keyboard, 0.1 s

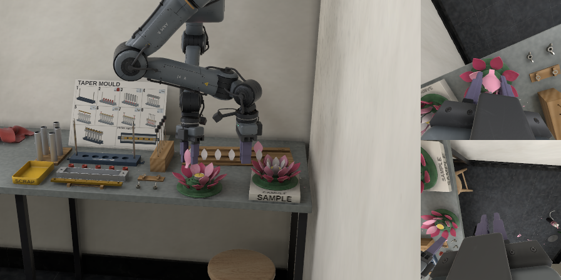R 114 656 1572, 0 100 0, 12 0 -99, 15. L -67 769 1822, -1 98 -18, -75 11 65, 37. Base. Camera 898, 0 36 93, 100 -1 0

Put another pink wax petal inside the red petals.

L> d2 f3 w3 i3 l3 x4
